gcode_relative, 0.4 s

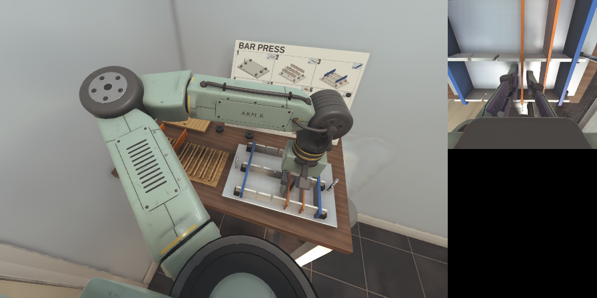R 524 -97 888, 0 0 -100, -5 -100 0, 15. Base. Head 14 50. Camera 231 18 1344, 63 15 -76, 24 -97 0

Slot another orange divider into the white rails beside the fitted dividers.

G91 G1 X0.5 Y24.1 Z52.6
